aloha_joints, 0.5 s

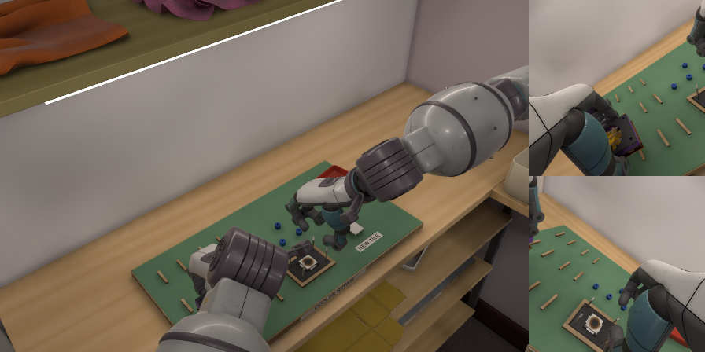R joints 90 40 -93 124 31 -79 84, 604 -23 93, 2 1 -100, 99 11 2, 21, tips 24 29 133, 25 87 135, 8 54 93. L joints 46 53 -39 130 29 -82 54, 590 216 100, 1 0 -100, -100 1 -1, 49, tips 21 -24 153, 33 -93 155, 9 -94 154. Torso joints 501. Base. Camera 135 471 799, 61 -48 -63, -64 -77 -3
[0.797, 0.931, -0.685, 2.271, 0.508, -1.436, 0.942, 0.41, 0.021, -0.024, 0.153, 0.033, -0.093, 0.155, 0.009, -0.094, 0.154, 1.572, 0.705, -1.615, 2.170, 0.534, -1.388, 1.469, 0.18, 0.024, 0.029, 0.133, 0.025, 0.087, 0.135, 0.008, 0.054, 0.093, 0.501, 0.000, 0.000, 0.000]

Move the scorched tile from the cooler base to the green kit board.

[0.796, 0.934, -0.683, 2.271, 0.510, -1.434, 0.942, 0.29, 0.022, -0.036, 0.151, 0.032, -0.085, 0.154, 0.009, -0.088, 0.153, 1.513, 0.627, -1.630, 2.117, 0.461, -1.472, 1.572, 0.18, 0.024, 0.029, 0.133, 0.025, 0.087, 0.135, 0.008, 0.055, 0.092, 0.501, 0.000, 0.000, 0.000]
